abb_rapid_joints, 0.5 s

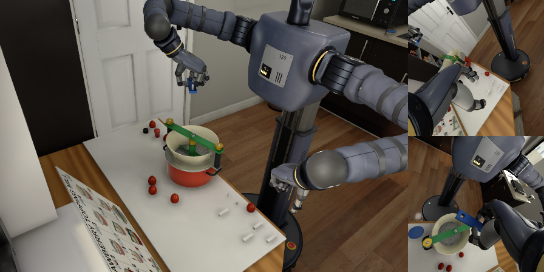R joints 106 33 -93 96 140 -91 -85, 407 -81 368, 0 0 -100, -86 51 0, 10, tips 18 29 107, 18 63 108, 6 45 63, -11 43 55, -22 42 51. L joints 105 76 -111 99 129 -86 -96, 401 353 249, 0 0 -100, 42 91 0, 56, tips 15 -12 124, 24 -82 125, 7 -82 125, -10 -40 66, -21 -39 59. Torso joints 780. Camera 925 634 827, -51 -63 -59, -80 59 6
T_ROB_R: MoveAbsJ [105.6,33.0,-93.2,96.0,140.3,-90.9,-84.6], vmax, fine, tool0;
T_ROB_R: g_MoveTo 10.3;
T_ROB_R: Set_thumb [17.7,28.9,106.9];
T_ROB_R: Set_index [18.3,63.3,108.2];
T_ROB_R: Set_middle [6.3,45.0,63.1];
T_ROB_R: Set_ring [-10.5,43.3,55.5];
T_ROB_R: Set_little [-22.0,42.0,50.6];
T_ROB_L: MoveAbsJ [105.1,75.9,-110.7,99.5,129.4,-86.2,-95.8], vmax, fine, tool0;
T_ROB_L: g_MoveTo 55.5;
T_ROB_L: Set_thumb [15.3,-11.5,124.3];
T_ROB_L: Set_index [24.0,-81.9,125.5];
T_ROB_L: Set_middle [6.7,-82.2,124.8];
T_ROB_L: Set_ring [-9.6,-40.3,65.8];
T_ROB_L: Set_little [-21.1,-38.8,59.3];
Set_torso [780.3];

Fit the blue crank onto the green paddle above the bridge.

T_ROB_R: MoveAbsJ [100.5,21.7,-94.4,93.8,136.1,-95.1,-98.6], vmax, fine, tool0;
T_ROB_R: g_MoveTo 0.0;
T_ROB_R: Set_thumb [17.8,38.5,102.2];
T_ROB_R: Set_index [19.6,52.9,102.9];
T_ROB_R: Set_middle [6.4,45.1,63.1];
T_ROB_R: Set_ring [-10.3,42.8,55.6];
T_ROB_R: Set_little [-21.3,41.5,51.0];
T_ROB_L: MoveAbsJ [105.1,75.9,-110.7,99.4,129.4,-86.1,-95.8], vmax, fine, tool0;
T_ROB_L: g_MoveTo 55.2;
T_ROB_L: Set_thumb [15.4,-12.0,124.3];
T_ROB_L: Set_index [23.9,-81.6,125.4];
T_ROB_L: Set_middle [6.6,-81.5,124.8];
T_ROB_L: Set_ring [-9.7,-40.2,65.3];
T_ROB_L: Set_little [-20.8,-39.2,59.1];
